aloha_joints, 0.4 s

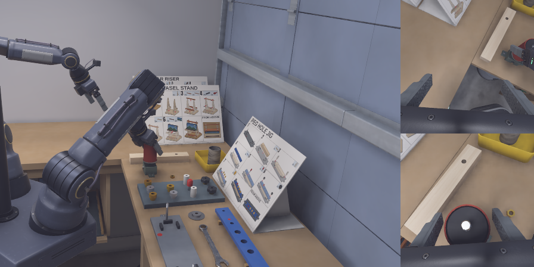R joints -8 50 24 93 -89 47 87, 602 -30 100, 60 -3 -80, -5 -100 0, 78. L joints 45 19 67 102 -47 52 20, 515 197 258, 48 -14 -86, -27 -96 0, 110. Torso joints 557. Base. Camera -580 -1051 747, 78 52 -34, 58 -81 7
[0.783, 0.340, 1.164, 1.772, -0.814, 0.913, 0.344, 1.00, -0.133, 0.874, 0.425, 1.629, -1.555, 0.813, 1.516, 0.71, 0.557, 0.000, 0.000, 0.000]

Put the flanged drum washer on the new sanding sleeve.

[0.784, 0.339, 1.165, 1.773, -0.813, 0.912, 0.344, 1.00, -0.139, 0.838, 0.437, 1.653, -1.530, 0.829, 1.508, 0.71, 0.557, 0.000, 0.000, 0.000]
